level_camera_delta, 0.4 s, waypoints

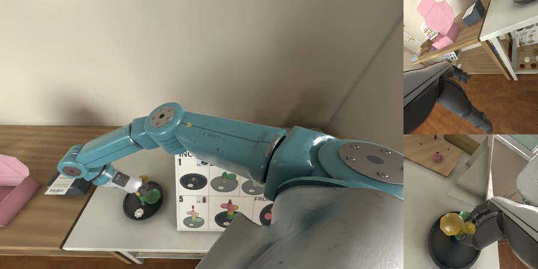R -234 523 284, -6 97 22, 95 12 -28, 22, tips 15 30 124, 24 66 125, 6 67 125. L -366 553 -161, 4 100 -4, 71 -6 -70, 96, tips 15 12 123, 21 -106 124, 4 -106 125. Base. Head -45 42. Camera 618, 0 67 75, 100 0 0

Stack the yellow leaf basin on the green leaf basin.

R504502499502502499485t503519494i498490497m500490496 L500500500 B500500500 E501500
